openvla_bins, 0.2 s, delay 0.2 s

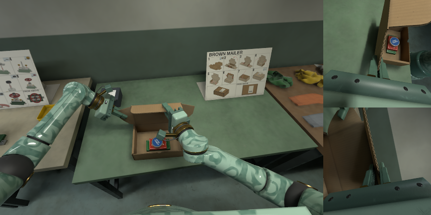R 15 0 562, -43 -60 68, 0 -75 -66, 14. L -173 37 638, 69 44 58, 6 76 -65, 3. Base. Camera 671, 0 -65 -76

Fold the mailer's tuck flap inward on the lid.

128 128 128 128 128 128 29 128 128 128 128 128 128 0 128 128 128
